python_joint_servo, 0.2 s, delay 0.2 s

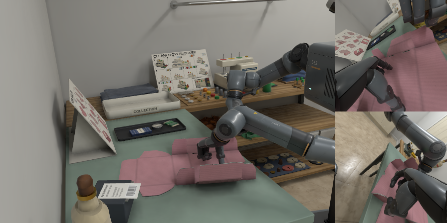R joints 36 47 -42 129 60 -74 -16, 476 -33 85, 21 -9 -97, 13 99 -7, 15, tips 17 25 108, 26 68 109, 6 44 75, -13 40 67. L joints 36 36 -33 98 63 -70 -19, 602 87 23, 0 0 -100, -47 88 -1, 69, tips 17 13 122, 29 -101 125, 6 -44 75, -13 -40 66. Torso joints 548. Base. Camera 865 1033 581, -11 -94 -33, -99 14 -5
right.servo_j([0.623, 0.821, -0.731, 2.258, 1.040, -1.288, -0.272])
right.gripper.move(0.015)
right.move_thumb(0.017, 0.025, 0.108)
right.move_index(0.026, 0.068, 0.109)
right.move_middle(0.006, 0.044, 0.075)
right.move_ring(-0.013, 0.040, 0.067)
left.servo_j([0.625, 0.631, -0.576, 1.712, 1.097, -1.220, -0.333])
left.gripper.move(0.069)
left.move_thumb(0.017, 0.013, 0.122)
left.move_index(0.029, -0.101, 0.125)
left.move_middle(0.006, -0.044, 0.075)
left.move_ring(-0.013, -0.040, 0.066)
torso.move(0.548)
base.move(0.000, 0.000, 0.000)

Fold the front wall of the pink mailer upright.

right.servo_j([0.571, 0.819, -0.772, 2.201, 1.000, -1.217, -0.331])
right.gripper.move(0.006)
right.move_thumb(0.017, 0.030, 0.108)
right.move_index(0.025, 0.061, 0.109)
left.servo_j([0.616, 0.627, -0.585, 1.720, 1.085, -1.213, -0.325])
left.move_index(0.029, -0.105, 0.123)
left.move_middle(0.006, -0.044, 0.074)
left.move_ring(-0.013, -0.040, 0.067)
